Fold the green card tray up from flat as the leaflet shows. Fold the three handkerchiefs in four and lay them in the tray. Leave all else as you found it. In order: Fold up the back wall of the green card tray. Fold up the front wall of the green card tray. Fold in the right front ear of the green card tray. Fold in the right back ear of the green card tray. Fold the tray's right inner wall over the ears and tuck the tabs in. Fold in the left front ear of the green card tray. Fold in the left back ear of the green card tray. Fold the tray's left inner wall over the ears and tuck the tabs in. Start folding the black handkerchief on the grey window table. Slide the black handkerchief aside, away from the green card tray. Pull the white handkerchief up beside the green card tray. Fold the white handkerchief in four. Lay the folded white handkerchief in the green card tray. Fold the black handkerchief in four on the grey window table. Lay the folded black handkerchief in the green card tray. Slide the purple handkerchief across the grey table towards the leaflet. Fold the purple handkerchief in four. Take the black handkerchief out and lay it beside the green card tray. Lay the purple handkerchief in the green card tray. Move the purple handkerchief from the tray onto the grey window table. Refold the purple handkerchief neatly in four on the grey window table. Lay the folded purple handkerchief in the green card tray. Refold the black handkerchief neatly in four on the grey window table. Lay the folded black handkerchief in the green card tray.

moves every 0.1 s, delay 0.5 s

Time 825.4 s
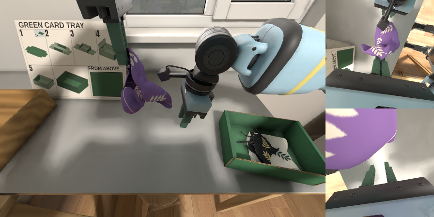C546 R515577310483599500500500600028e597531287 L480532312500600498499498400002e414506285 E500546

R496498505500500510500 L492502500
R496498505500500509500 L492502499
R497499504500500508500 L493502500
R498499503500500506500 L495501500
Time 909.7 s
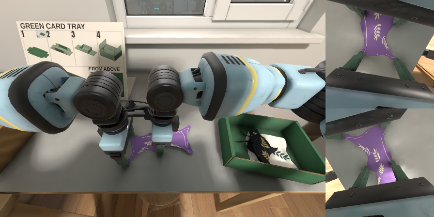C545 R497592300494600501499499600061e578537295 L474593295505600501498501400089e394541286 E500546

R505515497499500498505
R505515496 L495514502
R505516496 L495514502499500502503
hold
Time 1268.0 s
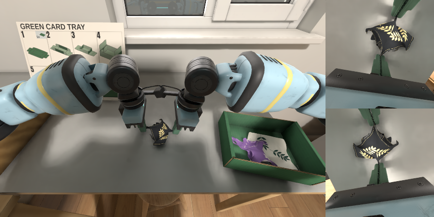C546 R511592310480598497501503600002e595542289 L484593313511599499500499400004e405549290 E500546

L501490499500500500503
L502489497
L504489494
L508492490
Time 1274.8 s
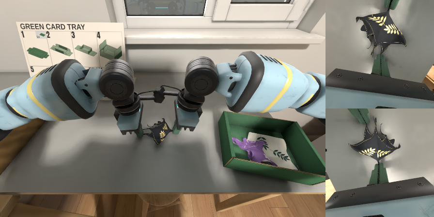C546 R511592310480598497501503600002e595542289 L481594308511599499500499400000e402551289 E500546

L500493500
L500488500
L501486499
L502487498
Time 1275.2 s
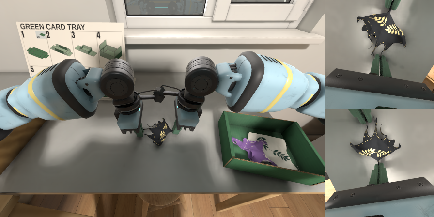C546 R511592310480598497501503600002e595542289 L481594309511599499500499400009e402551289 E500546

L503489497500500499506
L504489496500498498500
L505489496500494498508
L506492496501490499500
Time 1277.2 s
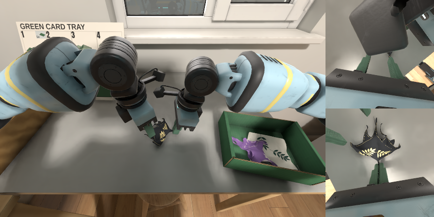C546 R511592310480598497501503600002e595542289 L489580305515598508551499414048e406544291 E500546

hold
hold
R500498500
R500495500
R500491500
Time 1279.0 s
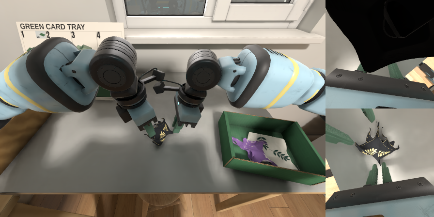C546 R510587310479598497496503600015e595541289 L489580306517598509551499414044e405544291 E500546

R495498502499487503500 L504502502503501495500
R494499502499487503517 L505503502503501496497
R492500503498488503500 L505503502502502497500
R491502504498487503509 L505504502501502497500
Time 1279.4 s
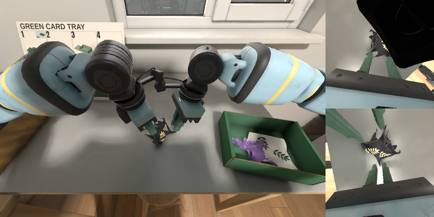C546 R510586311475596491477503597015e595542289 L491581307524596513550499413039e403546290 E500546

R490503504498487503500 L504505502501502498500
R490502504498488503505 L505505501501502498500
R492501503499490503500 L505504500501501498500
R494501502499493502500 L503503500
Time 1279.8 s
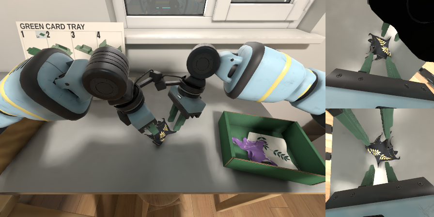C546 R508585312473595485458503591032e593543290 L493582307530594516548499412036e402549289 E500546

R497501501499496501500e496498501 L502502500
R499500501500499500500 L501501500500501499500
hold
R500500500 L500500500500500500500
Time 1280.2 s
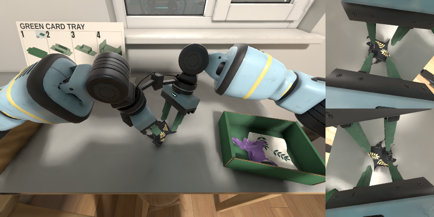C546 R504585314472593476442503581046e587546292 L495583308534593516545499411036e402551289 E500546

R500501500 L500501499500500500503
R500506500500504500500 L501508498500502500500
R500512499500508500500 L502516497500504500500
R500515499500506500500 L502520498
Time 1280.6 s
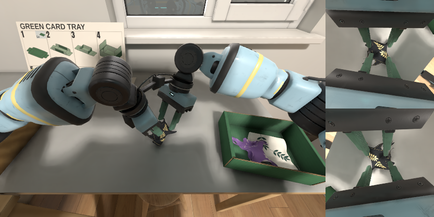C546 R502586314472592473436503577046e585546292 L496584308535592517545499411036e402552289 E500546

R500514499 L501519498500501500500
R500508499 L500512499500501500500
R500503500500500500497
R500501500500500500509
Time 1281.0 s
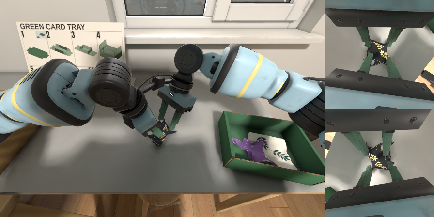C546 R502587314471592474438503578046e585546292 L496586308536592516544499410039e402553288 E500546

hold
hold
hold
L500503500
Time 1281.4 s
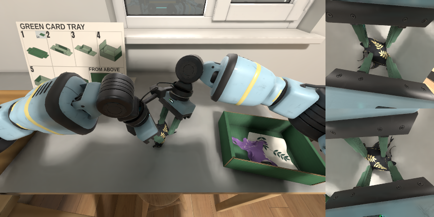C546 R502592314470592476442503582046e586549292 L497593307537592515541499409039e401557288 E500546

R500504500 L500505500
R500507500 L499508500
R500509500 L499511500
R500512500 L499514500
R500515500 L499516500
R500516500 L500517500
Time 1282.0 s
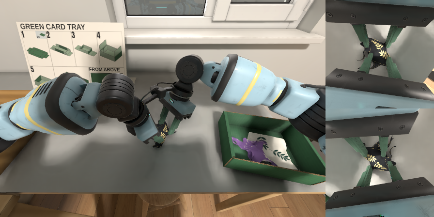C546 R502592314470592476442502582045e587549292 L497593307537592516540499409039e401557288 E500546

R500517500 L500518500498500502500
R500518500
hold
hold
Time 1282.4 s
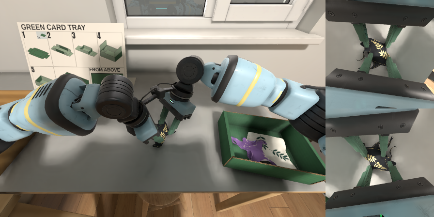C545 R502592315469592477442501582045e587550292 L497593308537591517541500409039e401558288 E500546

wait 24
R501519501 L498519500497500502500
R502519501498500498503 L497520500496500503503
R503520502 L497520499496500504503
R503520502499500498505 L496520500496499504504
R503520503499500497500 L496521499
R504520503499500497506 L495521499496498503506
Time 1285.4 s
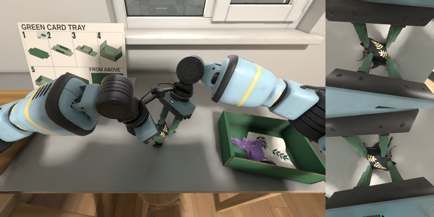C545 R502592315469592477442501582045e587550292 L497593308537591517541500409039e401558288 E500546

R505520504500500497500 L494521498496497504500
R505520504499500496506 L494521498496497504506
R506521505500500496500 L494521498495497504500
R506521505500500496505 L494521497495498504504
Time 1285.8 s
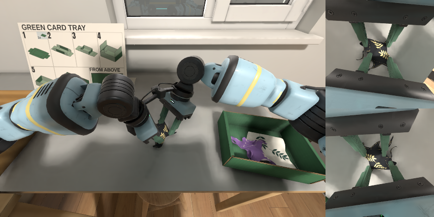C545 R502592315468592477442500582050e587550293 L497593308536592516541500409044e401558289 E500546

R507520505 L494521497496498504500
R507520504500500496500 L493521498495498504500
hold
L494522498
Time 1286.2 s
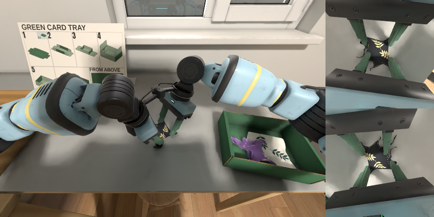C545 R503592315469592477441501581058e587550293 L496593307535592517543500410052e401557289 E500546

hold
hold
hold
hold
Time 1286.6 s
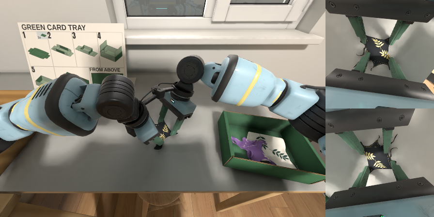C545 R503592316470593477441500581061e587550293 L496593307534592517545500411055e402557289 E500546

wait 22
R507521505 L493522498
R509521507 L492522497
R510521507500501496503 L492522497495499504503
R509522507 L492523497495498504500
R509522507500501495506 L492523497495498505506
R510522507 L492523497495498505500
R510522507501501495506 L492523497495498505507
R510522508501501494500 L491523496494497506500
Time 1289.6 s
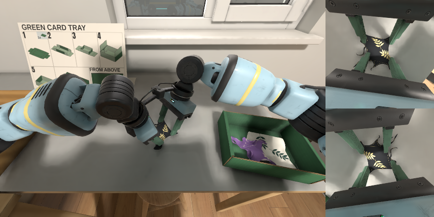C545 R503592316470593477441500580061e587550293 L496593307534592517545500411055e401558289 E500546

R510522507501500494507 L491523496494497506507
R511522508
R510522507500501495505 L492523497495498505505
R510522507501501495500 L492523496
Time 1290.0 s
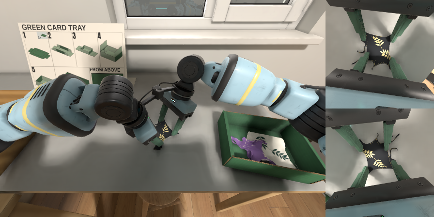C545 R504592316470593477440500580066e587550293 L495593307534592517546500411059e401557289 E500546

R510522507
hold
L493523497
hold
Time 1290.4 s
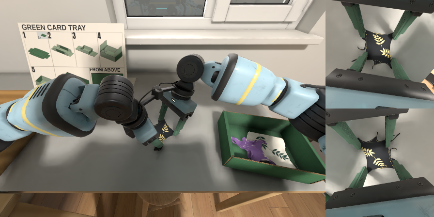C545 R504592317472593478440500580074e587550293 L494593306532593517548500412068e401557289 E500546

hold
hold
hold
hold
hold
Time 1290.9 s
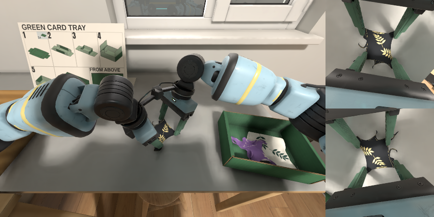C545 R505592317472594479440500580077e587549293 L494593306532593518549500413070e401557289 E500546

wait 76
R509521505500501495497 L494522497495500505497
R509521505500501495493 L494522497495500505493
R508520504500501496500 L495522498
R506519503500501496497 L496521499495500504500
R506518503500501496490 L496520499
R505517503 L497519499496500503497
R504516503499500497508 L497518500496500503496
R504514502 L498517500
L498516499
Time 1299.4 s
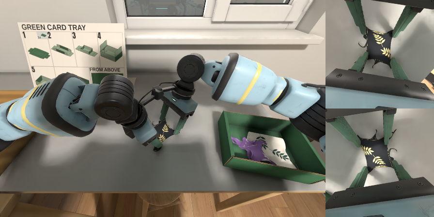C545 R505592317473594479440500580070e587549293 L494593306531594517549500413064e401557289 E500546

R503512503 L498515499
R503511503 L498514499
R503509503 L498512499
R503507503 L498509499497500501503
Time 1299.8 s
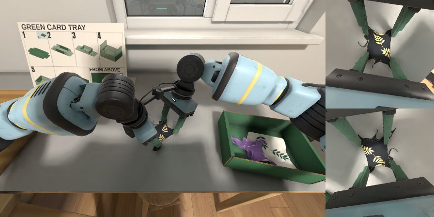C545 R505592317474594480440501580065e587549293 L494593306530594516548500412060e402556289 E500546

R503503503 L498506499
R503498503 L498500499
R502492502 L498494500498500501497
R503485502 L495487498
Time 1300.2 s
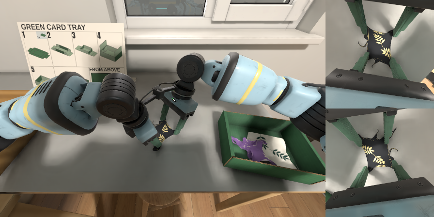C545 R505592317474594480440501580068e587549292 L493593306529595516548500412060e402556289 E500546

R506482503 L492483495
R508485504 L490485495499499500500
R508490505 L491489496
R505495503 L495495498
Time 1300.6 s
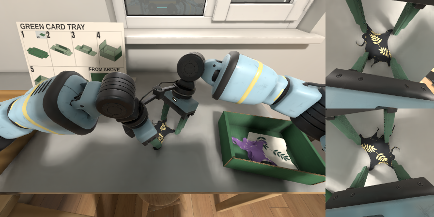C546 R506592317476595479440502580069e587548292 L493593305528595514548499412063e402556288 E500546

R502499501 L498499499500500500503
hold
hold
hold
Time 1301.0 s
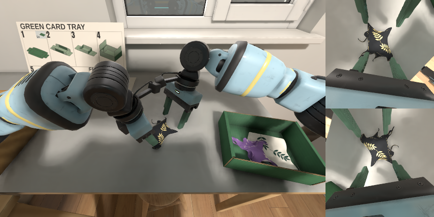C546 R508585318476595479440503580069e588545292 L491587304528595513548499412060e400553288 E500546

hold
hold
R498501499500503501497 L499500504499502501496
R496501499499505502493 L498499509499504501490
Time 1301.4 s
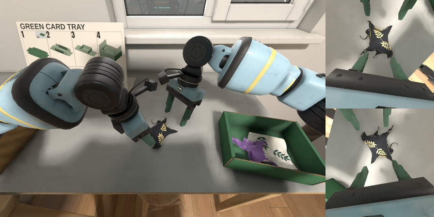C546 R510583319476595479440503580069e588544291 L488585303527595513548498413063e399552287 E500546

R495502499499508502500e503501499 L497498513499507502500
R494503498498510503495e506500498 L496498516499508503494
R493503497498511504500e506503498 L496498518499509504500
R493503497498511504495 L496499518499509504494
R493503498499511503500 L497500518498509503500
R493504498499511503496 L498502517498509503496
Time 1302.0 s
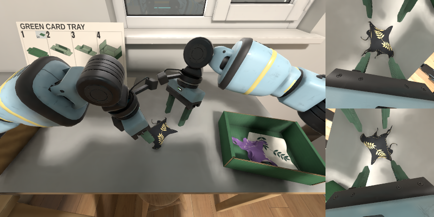C546 R509584319474594479443502582062e589545291 L488585305527596512546498411053e399552287 E500546

R494505498498510503500 L501504515499508503500
R495507498498509503500 L504507514500507503497
R496510499 L505510513500507503500e512497505
R498512499500502501500 L506511512500506503500
